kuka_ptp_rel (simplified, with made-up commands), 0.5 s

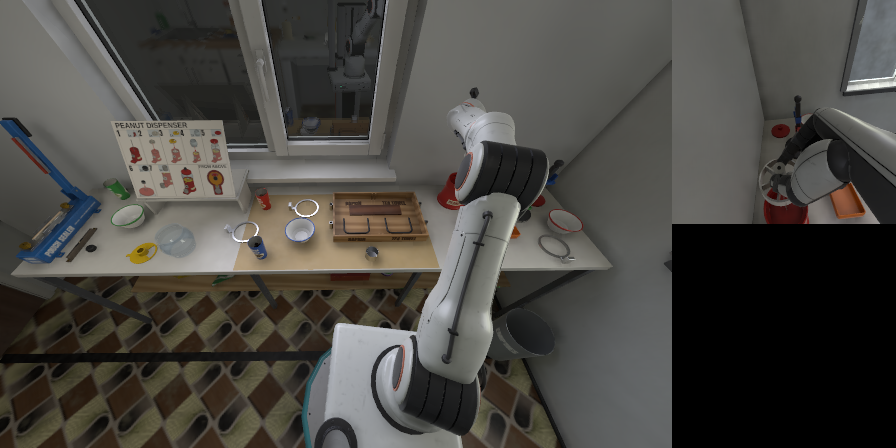R joints 13 41 67 140 -57 -31, 852 -316 1072, 60 -15 -78, -23 -97 1, 5, tips 21 47 177, 22 83 179, 9 63 89, -14 60 80, -31 59 72. Torso joints 529. Base. Camera 17 164 1589, 61 7 -79, 11 -99 0

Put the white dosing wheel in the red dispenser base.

PTP_REL {A1 0.06, A2 2.16, A3 2.23, A4 -4.27, A5 2.93, A6 4.09}
GRIP(0.0)
SET_thumb({thumb_x 1.8, thumb_y 0.4, thumb_z 0.0})
SET_middle({middle_x 0.1, middle_y 1.1, middle_z 0.2})
